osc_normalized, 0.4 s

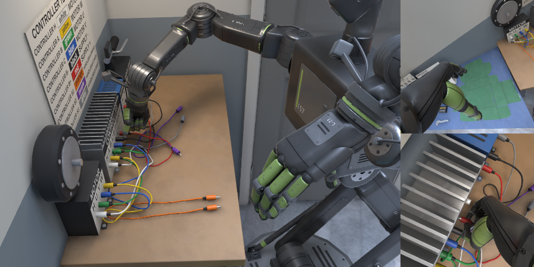R 560 -284 904, 42 44 -79, -18 -82 -54, 1, tips 17 35 106, 18 56 108, 7 45 63, -10 43 56, -22 42 51. L 329 333 1232, 0 0 -100, -100 0 0, 96, tips 15 12 123, 21 -106 124, 4 -106 125, -13 -107 122, -28 -104 102. Base. Camera 548 653 1634, -19 -76 -63, -97 26 -2

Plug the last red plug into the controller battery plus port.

[0.027, -0.004, 0.012, 0.015, 0.079, -0.080, 1.00, 0.000, 0.000, 0.000, 0.000, 0.000, 0.000, 0.000, 0.000, 0.000, 0.000, 0.000, 0.000, 0.000, 0.000, 0.000, -0.003, 0.000, 0.001, 0.000, 0.000, 0.000, -1.00, 0.000, 0.000, 0.000, 0.000, 0.000, 0.000, 0.000, 0.000, 0.000, 0.000, 0.000, 0.000, 0.000, 0.000, 0.000, 0.000, 0.000, 0.000]
